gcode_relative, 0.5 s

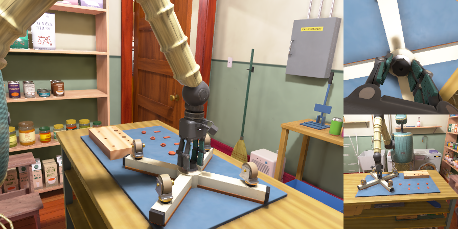R 699 -308 91, 0 0 -100, -99 -10 0, 50. Base. Camera 205 -921 449, 54 81 -25, 84 -54 5

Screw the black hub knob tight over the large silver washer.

G91 G1 X0.3 Y-0.4 Z-0.2 A0.0 B0.0 C16.6 S50.2
